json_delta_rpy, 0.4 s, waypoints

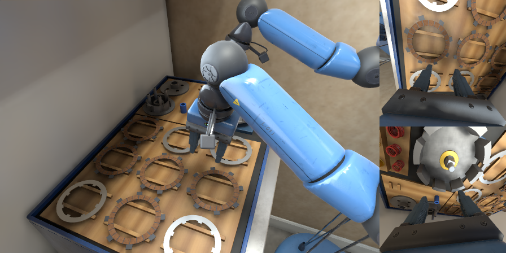R 540 -30 102, 27 29 -92, -74 67 -1, 73. L 429 184 83, 18 -2 -98, 96 24 17, 52. Base. Camera 208 501 476, 49 -59 -64, -80 -60 -6

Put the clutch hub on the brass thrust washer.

{"right": {"position": {"x": 149.2, "y": 53.4, "z": -2.1}, "rotation": {"roll": 5.5, "pitch": -4.1, "yaw": 9.5}, "grip": 0.90}, "left": {"position": {"x": 0.2, "y": 0.0, "z": -0.2}}, "base": {"forward": 0.0, "left": 0.1, "turn_left": 0.0}}
